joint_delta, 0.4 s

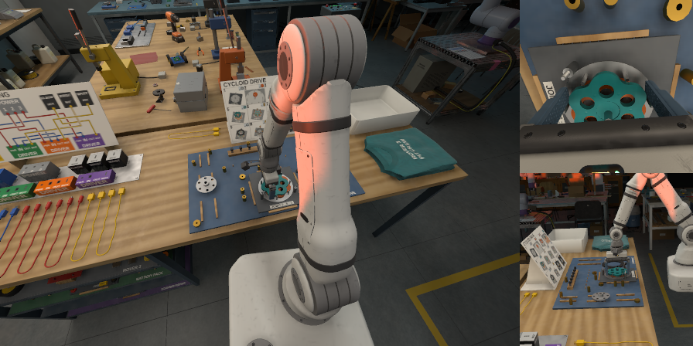R joints -9 26 131 0 23 -89, 445 58 46, 0 0 -100, 99 14 0, 107. Torso joints 544. Base. Head -6 52. Camera -2 142 708, 61 -7 -79, -11 -99 0

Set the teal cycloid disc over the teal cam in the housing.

R500502500500499500503 B500500500
